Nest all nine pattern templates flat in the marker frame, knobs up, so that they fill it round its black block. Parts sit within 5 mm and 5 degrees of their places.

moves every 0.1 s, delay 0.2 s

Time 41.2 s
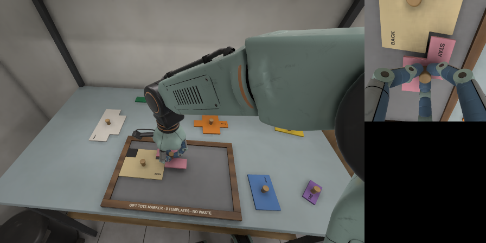C547 R485621322500600501543499590009t500488646i510506646m488507646e534514264

R499503500500499499500
R499506499501499498500
R499507499
R499507500
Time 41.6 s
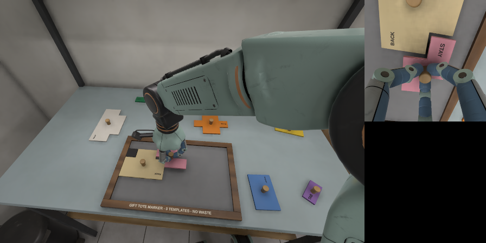C547 R485622322501600501542499591009t500488645i510506646m488507646e534514264

R499505500
R499504499
R499503499
R500502500
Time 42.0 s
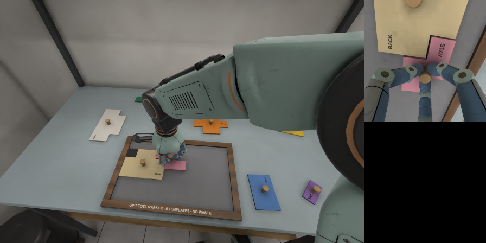C547 R485625321501600502542498591009t500488645i510506646m488507646e533515265

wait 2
Rt500504498i493497497m507497497
Rt500501500i499499500m501499500
Rt500498500i502501500m498501500
Rt500496500i503502500m497502500
Rt500492500i508505500m493504500
Rt500492500i509505500m493504500
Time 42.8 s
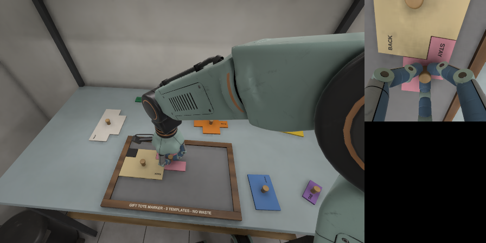C547 R485625321501600502542498591011t500487646i511506647m487507646e532515266

Ri507504500m496503500
Ri503502500
R500496500t500498501i502501501m499501501
R500485500
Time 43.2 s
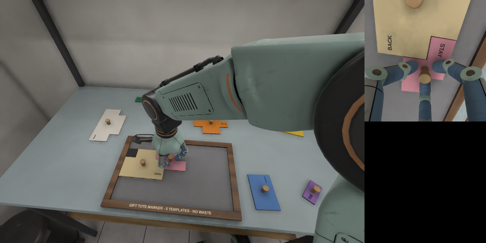C547 R485625321501600502542498591028t500478646i519511646m480511646e532515266

R504476503503499501500i501501500
R514474512511497504500t500499500
R525479522518494506500
R533485529524492508500
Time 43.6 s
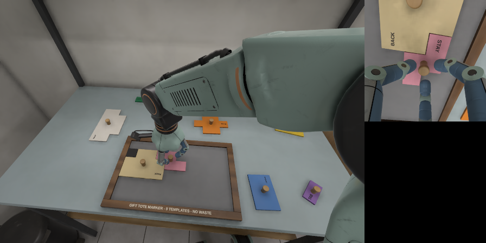C547 R485619322501600504542496591032t500476647i520512647m479512647e535514263

R538491533527491507500
R539494535525491504500
R538496536520491501500
R539497537516492497500
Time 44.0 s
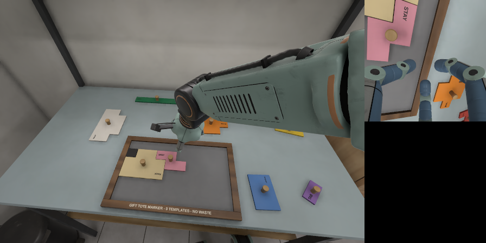C547 R498612335487593535533470590032t500476647i521512646m479512647e545509250

R539498537511493493500
R539500538506494490500
R539500539504494488500
R539501539503494488500
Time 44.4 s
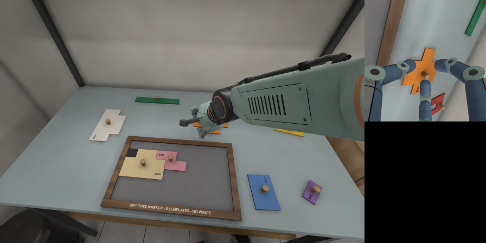C547 R514611351484583554521449584032t500476647i521512646m479512647e545509249

R539501538502494489500
R539501538500493489500
R538502538497493490500
R538505538491493491500
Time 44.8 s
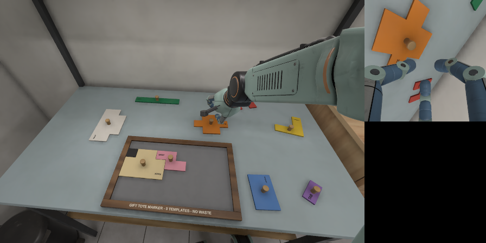C547 R531611368492582557504444582032t500476647i521512646m479512647e544512260

R538507539486492492500
R537509540482492493500
R534510537480492495500
R529510531480493497500
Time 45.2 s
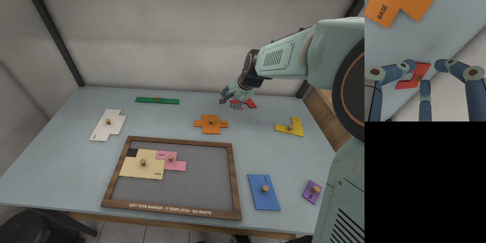C547 R548613385497589545486455588032t500476647i521512646m479512647e546520278

R525509527482494498500
R521507523484495498500
R515505518487496498500
R510504512491497499500
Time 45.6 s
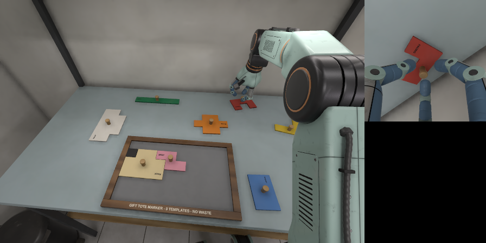C547 R562617398499599516474485595032t500476647i521512646m479512647e552542303

R505502505
hold
R499498500
hold
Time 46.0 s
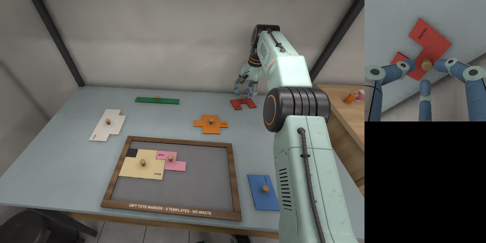C547 R567620403500600501470499595032t500476647i521512646m479512647e557564316

hold
hold
hold
R499499501
hold
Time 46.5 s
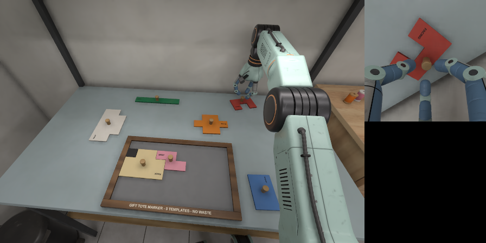C547 R567619403500600502470498595032t500476647i521512646m479512647e556564316

hold
hold
R500508501t500501500i500499500
R500516503t500504500i497498500m503498500
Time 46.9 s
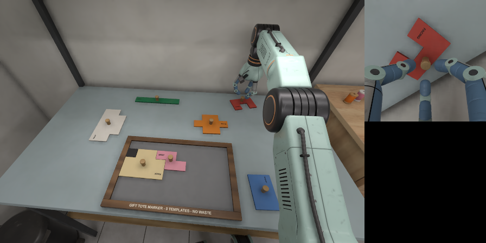C547 R566619403500600502470498595032t500476647i521512646m479512647e556564316

R500519502t500503499i496498499m505497498
R500517501t500504500i496498500m505497500
R500510500t500505500i496498500m505497500
hold
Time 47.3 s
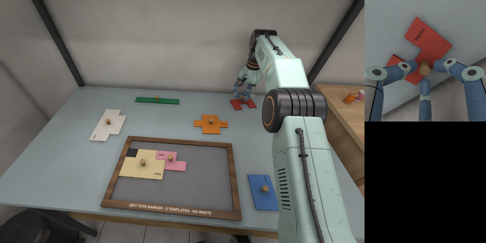C547 R566624404500600502470498595027t500478646i519511646m481511647e556565317

Rt500505500i496498500m504497500
R500500500t500505500i496498500m505497500
Rt500505500i496498500m505497500
Rt500505500i496497500m505497500
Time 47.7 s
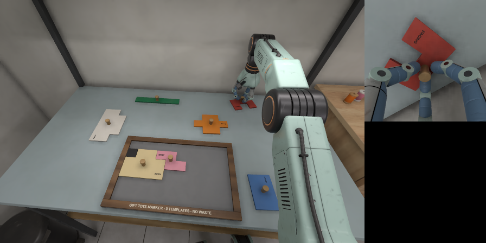C547 R566627404500600502470498595017t500484646i515509646m486508647e556565317

Rt500501499i498499499m503498498
Rt500505497i494496496m507496495
Rt500508495i489494493m512493492
Rt500510495i488493493m513493492
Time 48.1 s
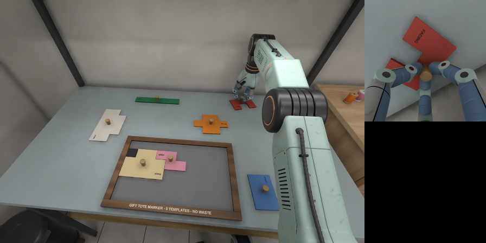C547 R566627404500600502470498595011t500487647i513508647m489506648e556565317

Rm512493493
hold
hold
R501500500
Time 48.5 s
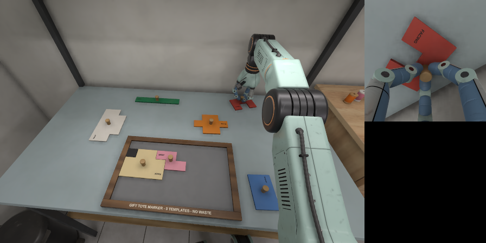C547 R566627404500600502470498595009t500488646i512507646m490506646e556565316

hold
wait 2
R500489500501500500500
R499477498501501500500
R496467492502505500500
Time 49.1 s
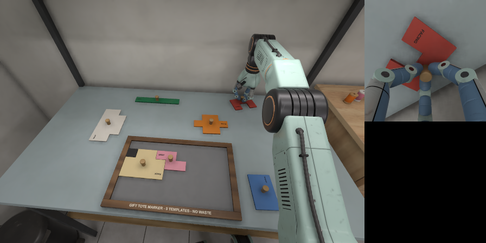C547 R566627404500600502470498595009t500488646i512507646m490506646e556565317

R493465484502510500500
R487476471501519500500
R481490459499527501500
R478496453498530502500
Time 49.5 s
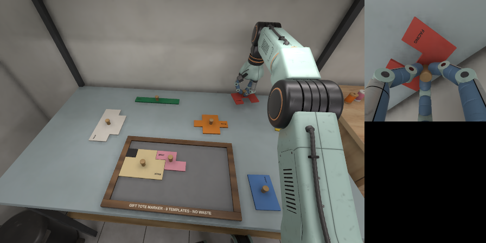C547 R565615401501600505478496597009t500488646i512507646m490506646e555554311

R479498452498531501500
R479499452498531501500
R478499452498531501500
R480499453498531501500
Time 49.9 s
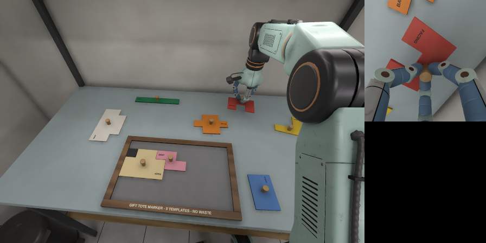C547 R556612382501600503521496598009t500488646i512507646m490506646e549532294

R480500454498531501500
R479501453498531501500
R478501453499531500500
R479501453499531500500
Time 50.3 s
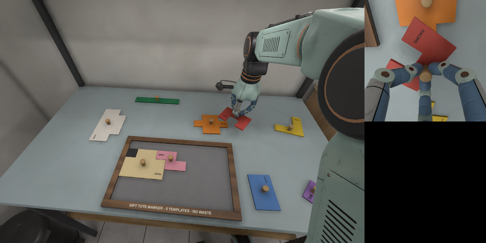C547 R547611360501600501563498577009t500488646i512507646m490506646e545520277

R479502453499531501500
R479502454499531501500
R480503455499530500500
R483509462499525500500
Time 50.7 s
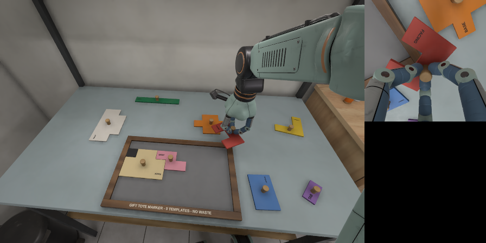C547 R538612339502600501592498540009t500488646i512507646m490506646e544512261

R487516473499519500500
R493520486499510500500
R498520495
R500513499500501500500
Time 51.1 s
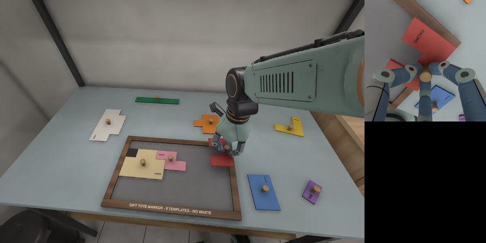C547 R531616323502600500600498503009t500488646i512507646m490506646e545509250

hold
R500500500
hold
R500500500500500501500
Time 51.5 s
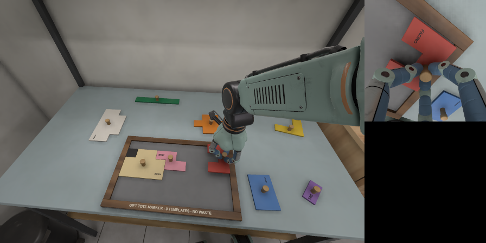C547 R530622321502600499600498500009t500488646i512507646m490506646e544509252

R500502500
R500504500501500502500
R500505500
R500505500
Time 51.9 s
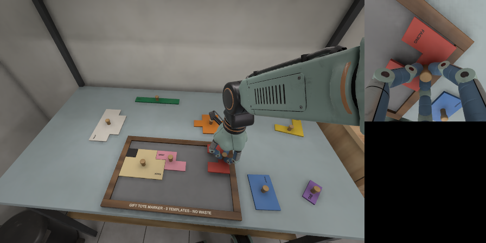C547 R530622321501600500600499500009t500488646i512507646m490506646e544509252

R501505501
R502504501
hold
R500502500
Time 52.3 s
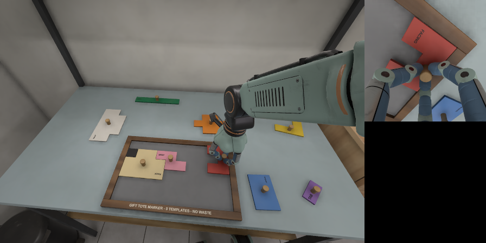C547 R530625322500600500600500500009t500488646i512507646m490506646e544510253

hold
hold
hold
Rt500504498i494497497m506497497
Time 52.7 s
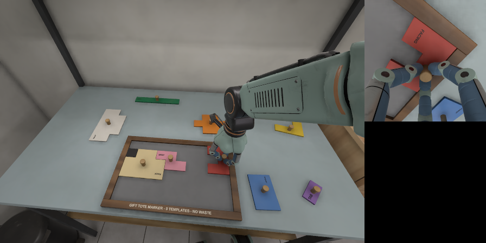C547 R530625322500600500600500500010t500487646i512507646m490506646e544510253

Rt500501500i499500500m501500500
Rt500498500i502501500m498501500
Rt500496500i504502500m496502500
Rt500491500i508504500m491505500
Rt500491500i508504500m491505500
Rt500494500i504503500m494504500
Rt500498500
R500494500t500499500m499501500
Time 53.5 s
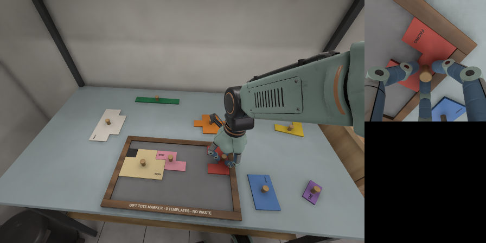C547 R530625322500600500600500500026t500479646i519510646m483510646e544510253

R500484500
R506476502504499500500t500499500i501500500m499501500
R516474506512499500500
R527478510521499499500
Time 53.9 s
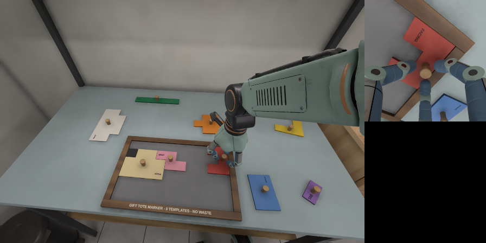C547 R530622321500600500600500500031t500477646i520512646m480512646e544509251

R535486514527498499500
R540492516528498498500
R543495519524499496500
R545496520518499493500
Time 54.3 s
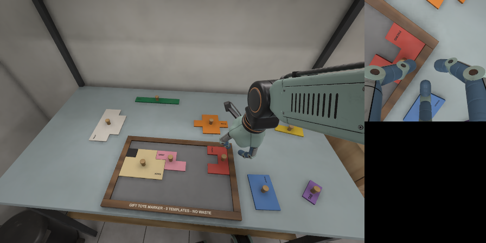C547 R541613327499596528600500502032t500476646i521512646m479512646e545507235

R547498521512499492500
R547499521506500492500
R547500522503500491500
R546502522499500493500
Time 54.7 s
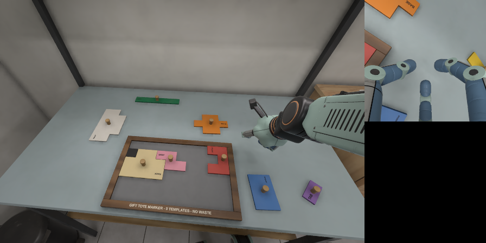C547 R560611336505584553600492503032t500476646i521512646m479512646e541507233

R546504522494500496500
R545507523486499499500
R544510523478499502500
R543513522474499505500
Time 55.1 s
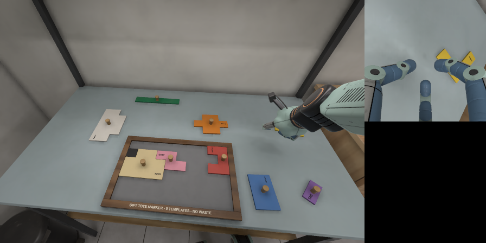C547 R578611345512584553599483504032t500476646i521512646m479512646e543509248

R538513520473499507500
R530511515477499506500
R521509511483499505500
R511505506490499503500
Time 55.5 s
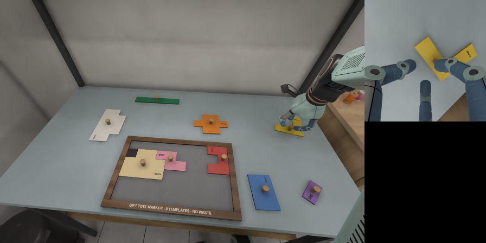C547 R598616354505598518599493511032t500476646i521512646m479512646e557518274

hold
R500500500499500500500
hold
hold
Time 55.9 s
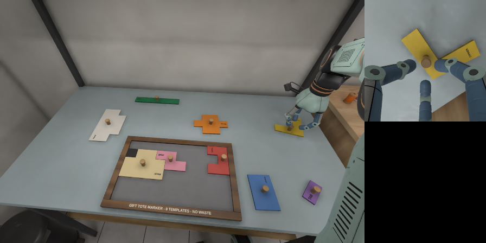C547 R604619357500600500599500513032t500476646i521512646m479512646e564526285

R500507503t500502499i498499499m502498499
R500515505t500505498i494497497m507496497
R500518504t500501500i499500500m501499500
R500516501t500502499i497498499m504498498
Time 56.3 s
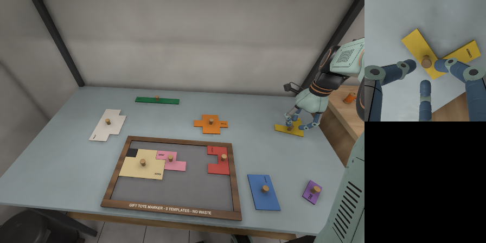C547 R604620357500600500599500513032t500476646i521512646m479512646e565527286

R500510499t500502502i500500502m501499502
R500504500t500502501
Rt500502501i499499502m501499502
Rt500505500i497498500m504498500
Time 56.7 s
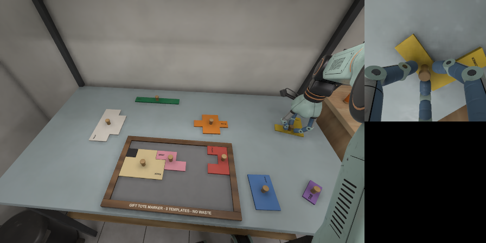C547 R604627358500600500599500513024t500480645i517510645m484510645e566529288

Ri496498500m505497500
Rt500505500i495497500
Rt500505500m504497500
Rt500505500i496498500m505497500
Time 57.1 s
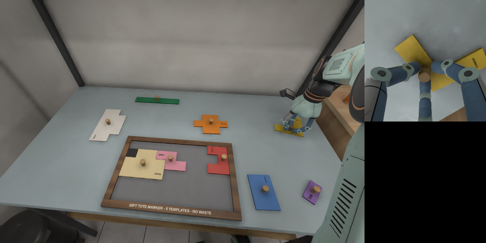C547 R604627358500600500599500513017t500484646i515509646m486508647e566529288

Rt500501499i499499499m502499499
Rt500504497i494496496m506497496
R500498500t500507496i489494494m510494493
R500489500t500510495i487493493m513493492
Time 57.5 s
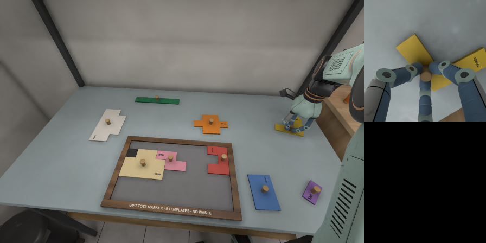C547 R604627358500600500599500513012t500487647i513508647m489507648e566529288

R499478499t500509496m512493493
R495468496500497500500
R490464491500493500500
R478473482500485500500
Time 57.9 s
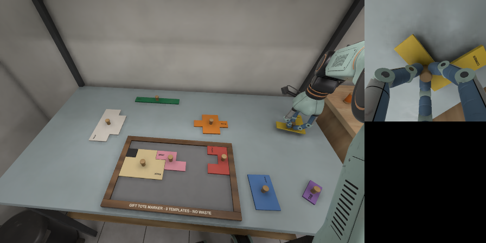C547 R604622358500600500599500513009t500488646i512507646m490506646e565528287

R467488473500477500500
R461496468500474500500
R460498467499473500500
R461498468499473500500
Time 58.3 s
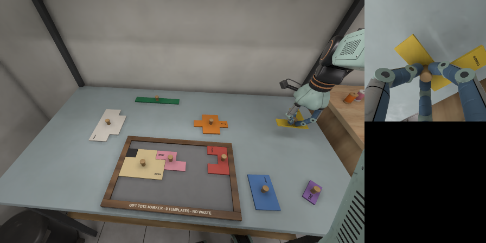C547 R595611351500600500594500534009t500488646i512507646m490506646e558520277

R461498468500473500500
R460499468500473501500
R460499468499473501500
R461500468499474500500
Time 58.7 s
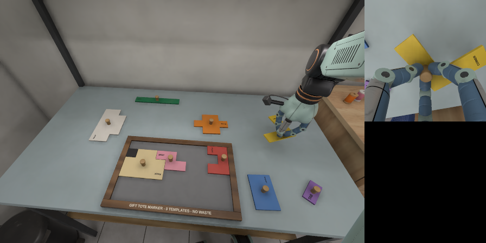C547 R578610336501600501572499569009t500488646i512507646m490506646e548512261

R461500468499473500500
R461501468499473501500
R460501468499473501500
R461501468500473500500
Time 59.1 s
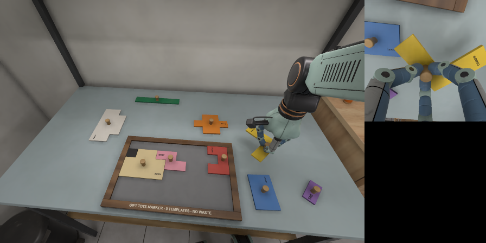C547 R560610322501600501538499592009t500488646i512507646m490506646e543508245

R460502468500473500500
R460502468499473501500
R462503469499475501500
R468509474499479501500
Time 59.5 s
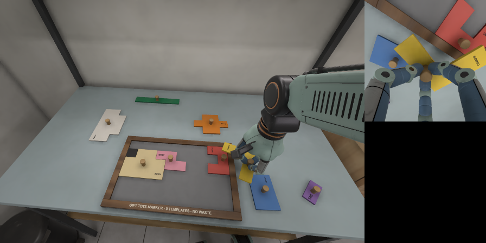C547 R543611307501600501497499600009t500488646i512507646m490506646e546507230

R477516482499484501500
R487521491499491501500
R495520498
R499512500
